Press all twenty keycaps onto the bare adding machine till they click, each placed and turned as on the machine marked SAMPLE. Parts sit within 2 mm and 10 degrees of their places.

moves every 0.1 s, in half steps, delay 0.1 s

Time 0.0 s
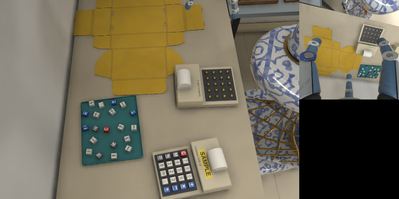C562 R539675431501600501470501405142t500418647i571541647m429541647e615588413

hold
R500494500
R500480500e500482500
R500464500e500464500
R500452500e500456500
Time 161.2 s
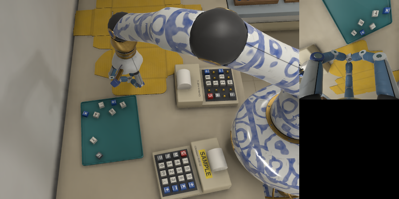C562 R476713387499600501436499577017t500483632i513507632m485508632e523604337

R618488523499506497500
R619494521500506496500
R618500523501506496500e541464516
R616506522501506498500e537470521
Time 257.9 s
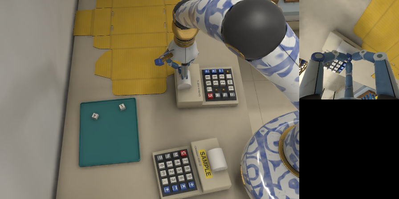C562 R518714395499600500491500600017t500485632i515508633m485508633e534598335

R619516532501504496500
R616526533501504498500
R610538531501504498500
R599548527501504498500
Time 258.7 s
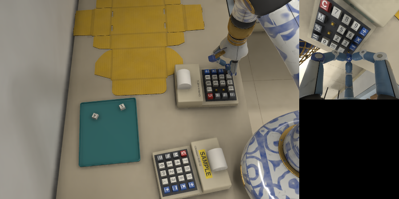C562 R558730406500600499496501600016t500485632i515508633m485508633e546600358

R502514501
hold
hold
R500502500500504500500
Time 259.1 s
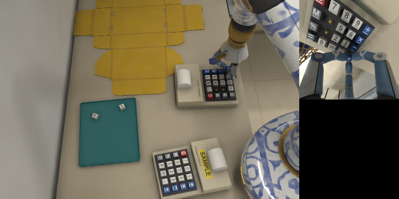C562 R558733406500600500496500600017t500485632i515508633m485508633e546602362

R499506502500506500500
R499508502t500502499m507498496
R500510500
R500510500
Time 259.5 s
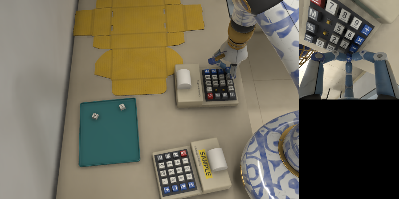C562 R558734406500600500499500600017t500485632i515508633m485508633e546603362

R500506500
hold
R500500500
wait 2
Rt500501499i497499498m504499498
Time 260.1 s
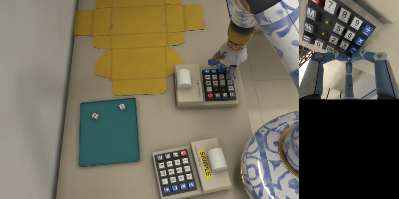C562 R558736406500600500499500600017t500484632i515508633m485508633e546604363

Rt500501500i499500500m501500500
Rt500499500i501501500m499501500
Rt500498500i502501500m498501500
Rt500497500i503501500m497501500
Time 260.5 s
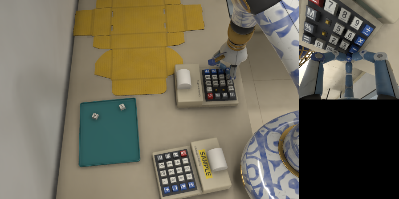C562 R558736406500600500499500600018t500484632i515508633m485508633e546604363

Ri502501500m498501500
Rt500498500i502501500
hold
R500498500
R500492500
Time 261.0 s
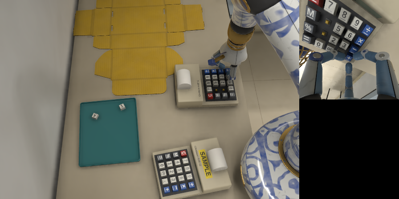C562 R558736406500600500499500600023t500481632i517509632m483509633e546604363

R500490500
Ri499500500
hold
hold
Rt500505500i496498500m505498499
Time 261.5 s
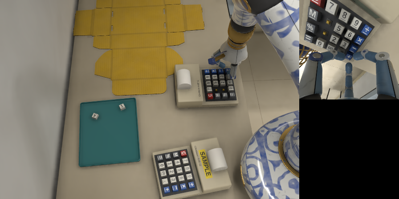C562 R558734406500600500499500600023t500481632i517509632m483509633e546603363

R501498498i496498500
Ri496498500m505498500
R501502498t500504500i496498500m504498500
R500506500i496498500m504498500
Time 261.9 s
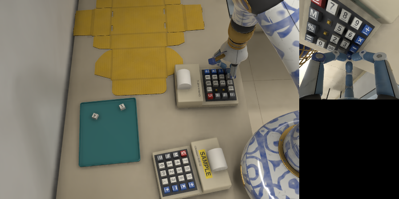C562 R558734406500600500499500600013t500486632i513507632m487507633e546603362

R500508500t500504500i496498500m504498500
R500510500t500500499i498499499m502499499
Rt500501500i499499500m501499500
Ri499499499m501499499
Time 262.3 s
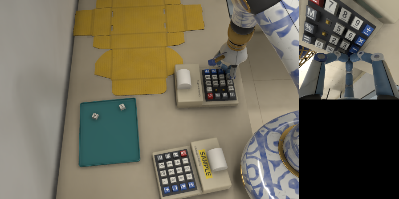C562 R558736406500600500499500600006t500489632i510505632m491505632e546604363

Rt500503499i496498498m504498498
Rt500503498i495497497m505497497
hold
R500490500t500499500i500500499m500500499
R498476499t500493501i505504501m494504501
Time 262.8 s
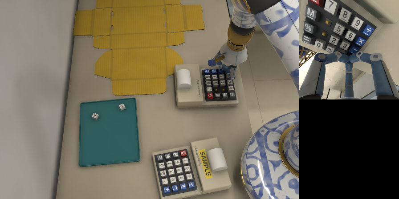C562 R558736406500600500499500600001t500491631i507503631m493504631e546604364

R487456495500498500500t500489503i510507502m490506502
R470440490500494500500t500491501m490506502
R438436482500490500500e478470431
R412440473500488500500t500498500
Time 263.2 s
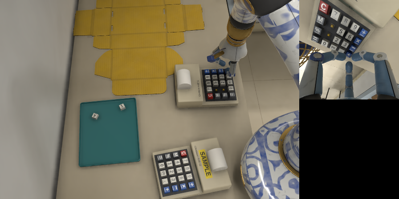C562 R555727405500600500497500600019t500481633i515509632m485508632e546599357

R390454467500486500500
R381468464498484499500
R375480461498484499500
R375490461500486500500
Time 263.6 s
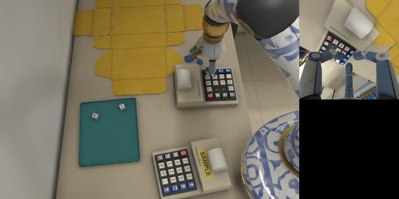C562 R533717398501600500487500599025t500479633i517510633m482510632e539595341

R375498461500486500500
R377506462500486500500e456536463
R375514461499484502500e454544469
R377520462499484502500
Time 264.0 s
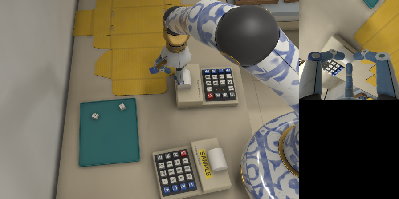C562 R506716390502600500476500597025t500479633i517510633m482510632e530601332

R379528463501486503500
R383536464501486503500
R393546466499484502500
R406554471499486502500
